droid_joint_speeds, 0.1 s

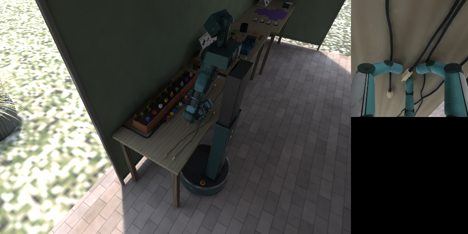R joints 93 -45 125 41 -78 97, 153 -36 820, 3 9 -100, -96 28 -1, 33, tips 0 -25 137, 21 12 136, -22 12 136. Torso joints 762. Base. Camera -360 1073 2154, 38 -57 -73, -84 -55 -1

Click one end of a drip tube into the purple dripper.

[0.02, 0.00, 0.00, 0.00, -0.01, -0.01, 0.84, 0.000, 0.013, 0.004, -0.010, -0.005, 0.000, 0.010, -0.005, 0.000, 0.000, 0.000, 0.000, 0.00]
